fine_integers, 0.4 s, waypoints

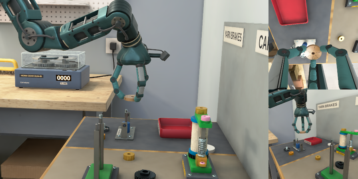R 474 -240 139, 0 0 -100, -84 -55 0, 46, tips 0 -32 152, 27 16 152, -27 16 152. Camera 105 -1197 365, 36 91 -20, 93 -36 3
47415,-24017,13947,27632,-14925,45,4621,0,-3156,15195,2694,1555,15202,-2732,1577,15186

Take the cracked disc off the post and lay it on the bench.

47414,-29323,7398,27924,-14376,62,3225,0,-1611,14653,836,459,14414,-871,479,14396
